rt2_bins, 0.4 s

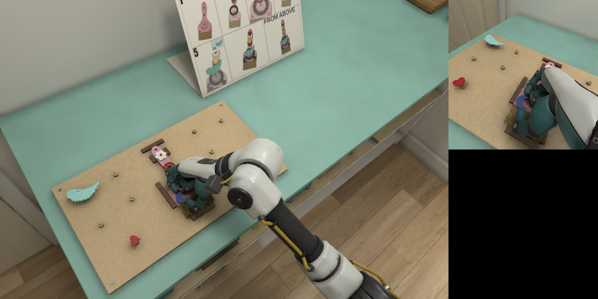R 561 -281 14, 3 45 -89, 100 -7 0, 18, tips 16 24 106, 18 70 108, 6 44 68, -10 41 60, -22 40 54. Base. Camera 343 -71 670, 29 -48 -83, -76 -64 10

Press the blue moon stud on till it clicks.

0 128 128 128 128 128 128 250 129 138 128 129 118 128 128 128 130 128 127 132 128 128 130 128 128 128
